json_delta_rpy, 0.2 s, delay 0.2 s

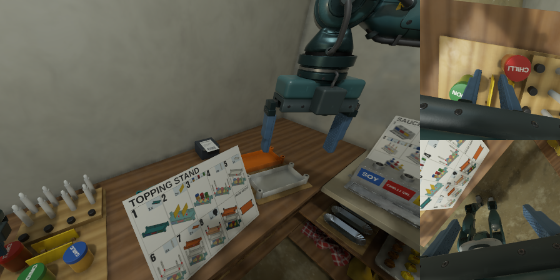R 383 -163 1264, 0 0 -100, 0 -100 0, 110. L 324 556 946, -8 16 -98, 90 43 -1, 30. Base. Camera 119 0 1432, 86 1 -51, 1 -100 0

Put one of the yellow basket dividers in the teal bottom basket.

{"base": {"forward": 18.8, "left": -18.2, "turn_left": 0.8}}
